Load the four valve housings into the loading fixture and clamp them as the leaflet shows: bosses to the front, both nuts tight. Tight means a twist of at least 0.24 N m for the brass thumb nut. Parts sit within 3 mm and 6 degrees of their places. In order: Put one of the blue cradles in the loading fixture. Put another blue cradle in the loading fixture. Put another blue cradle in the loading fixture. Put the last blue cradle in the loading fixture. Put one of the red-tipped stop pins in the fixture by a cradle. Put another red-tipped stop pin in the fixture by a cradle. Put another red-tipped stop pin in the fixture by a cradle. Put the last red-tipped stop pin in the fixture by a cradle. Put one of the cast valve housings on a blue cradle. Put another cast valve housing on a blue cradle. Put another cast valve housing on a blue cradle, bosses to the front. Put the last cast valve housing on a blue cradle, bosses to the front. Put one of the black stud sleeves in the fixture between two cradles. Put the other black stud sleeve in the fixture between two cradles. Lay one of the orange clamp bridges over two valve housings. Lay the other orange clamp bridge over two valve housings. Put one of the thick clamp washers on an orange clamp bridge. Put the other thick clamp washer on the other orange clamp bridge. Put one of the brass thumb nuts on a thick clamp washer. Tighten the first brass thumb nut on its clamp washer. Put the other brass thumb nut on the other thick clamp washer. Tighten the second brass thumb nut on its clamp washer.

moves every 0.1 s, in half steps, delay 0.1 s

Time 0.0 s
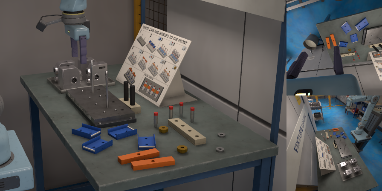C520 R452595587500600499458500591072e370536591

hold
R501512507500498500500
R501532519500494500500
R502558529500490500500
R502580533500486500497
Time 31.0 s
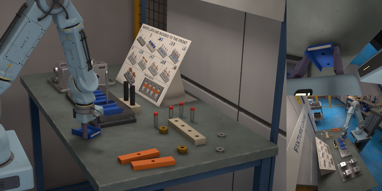C520 R450680633500600500445500417059e431553610

R500500500500500500490
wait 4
R498478503
R496454511500504500500
R487436532500510500500
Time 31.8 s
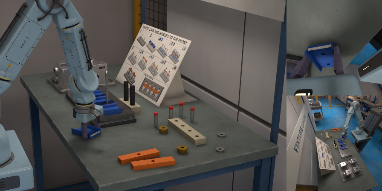C520 R450677634500600500445500417058e427550607

R478434552501516503500
R468452572501522503500
R463472585500530500500
R461488588500534500500
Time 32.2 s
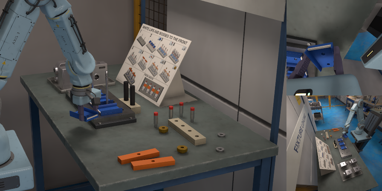C520 R445666646500600500434500425058e418546611

R460492590500538500500
R463492589500540500500
R464494588500542500500
R465494586503542499500
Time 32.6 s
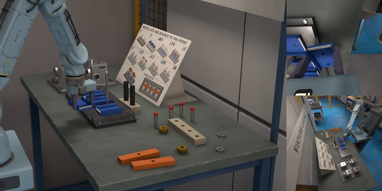C520 R435664668500600499413499451058e414548622

R464492588503544499500
R465492586500546500500
R468494585500548500500
R469496583500548500500
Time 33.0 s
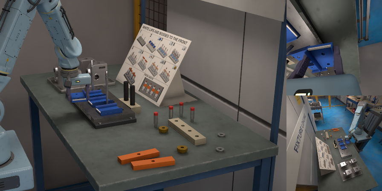C520 R428662687500600500401500484058e410551634

R470498582502548501500
R470498582502550501500
R471498583500552500500
R474498582500554500500
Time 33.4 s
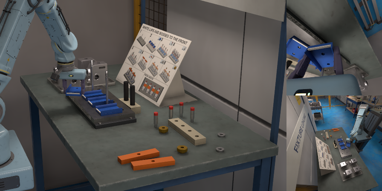C520 R422662704500600500402500522058e405556646

R476500583500556500500
R480502580500558500500
R481504581502560501500
R489508576502560501500
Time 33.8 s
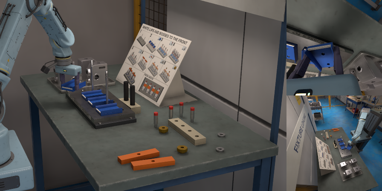C520 R417662722499600500421500561058e400563658

R498512572502560501500
R516514564500556500500
R535512552500546500500
R549510539500528500500
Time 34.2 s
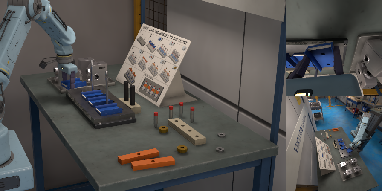C520 R420665736499600500452500588058e398573668

R552508530
R541504521
R525502512
R511500504
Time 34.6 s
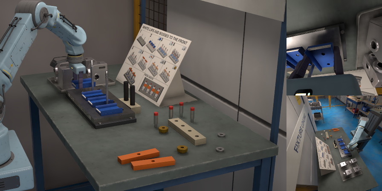C520 R428666741499600500456500590058e403580672

hold
R500500500
hold
hold
R497508501
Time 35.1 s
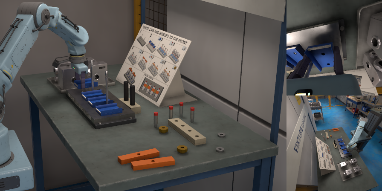C520 R429667741499600500456500590058e403580672

R494516503
R495520504
R499518502
R501516498
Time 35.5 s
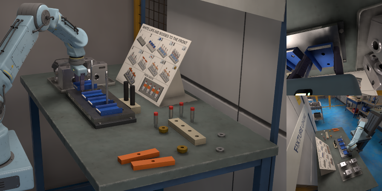C520 R428670742499600500456500590058e403582673

R501512498
R500510500
hold
hold
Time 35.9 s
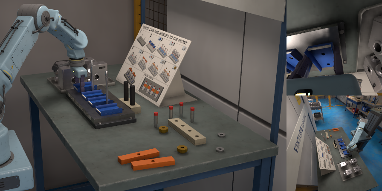C520 R428671741500600500456500590058e403582673

R500488500
R498472499
R501472498
hold
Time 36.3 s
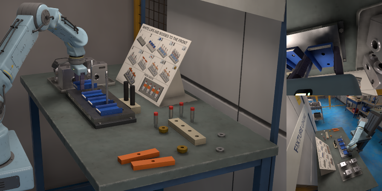C520 R428667741499600500456499590058e403580672

hold
hold
R501508498498500499500
R502518497497500501500
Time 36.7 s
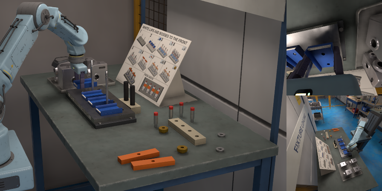C520 R428667741499600500456500590058e403581672

R502522497
R503518499
R500514500
R500512500
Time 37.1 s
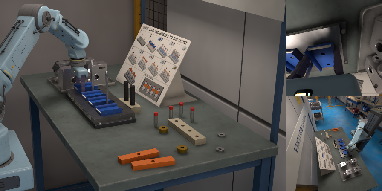C520 R429671741499600499456501590058e403582673

hold
hold
R500492500
R500474500
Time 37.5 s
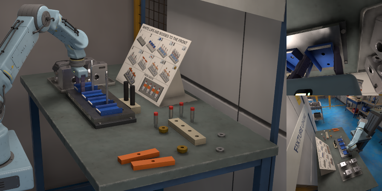C520 R429671741499600498456501590058e403582673

R501474498
R498488499
hold
hold
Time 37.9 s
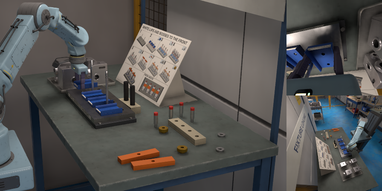C520 R429667741499600499456500590058e403580672

R502508501498500499500
R502518501497502501500
R501520503
R500516500
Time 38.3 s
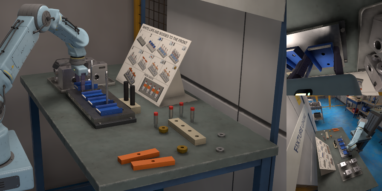C520 R429670741498600498457501590058e404583673

R500514500
R500512500
R500512500
hold
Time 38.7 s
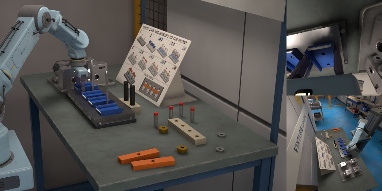C520 R429671741499600497457502590058e403583674

hold
R500492500
R500474500
R501472498
hold
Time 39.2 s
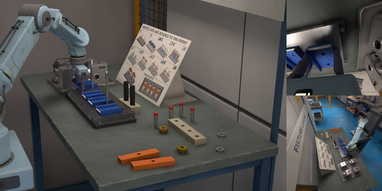C520 R429667741498600498457501590058e403581673

hold
hold
R500508500
R500518500
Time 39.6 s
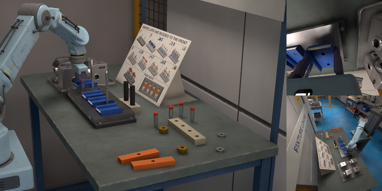C520 R429668741498600498457501590058e403582673

R500522500
R500516500
R500514500
R500514500
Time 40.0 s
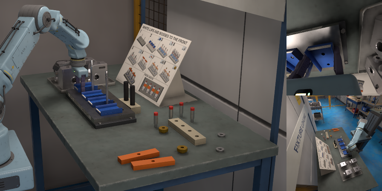C520 R429671741499600498457502590058e403583674

hold
hold
R500492500
R500474500
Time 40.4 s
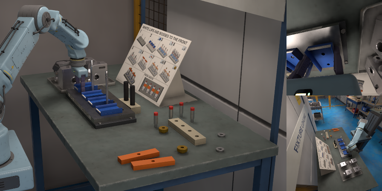C520 R429671741499600497457502590058e403583674

R500472500
hold
hold
hold
